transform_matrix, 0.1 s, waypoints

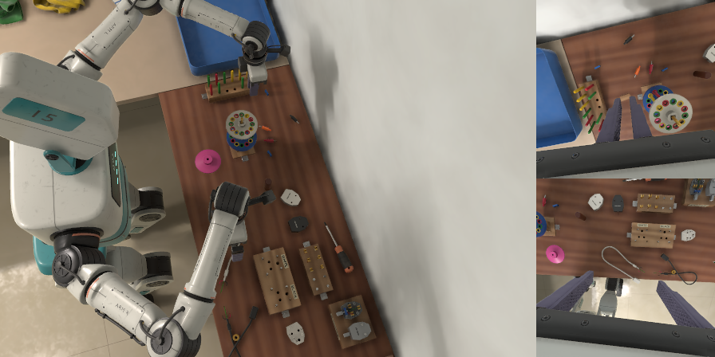R 410 -200 311, 0 0 -100, 0 -100 0, 128. L 550 270 199, 0 0 -100, 3 -100 0, 17. Base. Camera 366 -513 1514, 12 34 -93, 98 -19 6
right matrix: 1.000 0.000 -0.001 0.410 0.000 -1.000 0.001 -0.200 -0.001 -0.001 -1.000 0.311; gripper: 0.128
left matrix: 0.999 0.031 -0.005 0.550 0.031 -0.999 -0.005 0.270 -0.005 0.005 -1.000 0.199; gripper: 0.017
base: 0.000 0.000 0.000

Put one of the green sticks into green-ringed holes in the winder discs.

left matrix: 0.991 -0.134 0.003 0.551 -0.134 -0.991 -0.006 0.305 0.004 0.005 -1.000 0.191
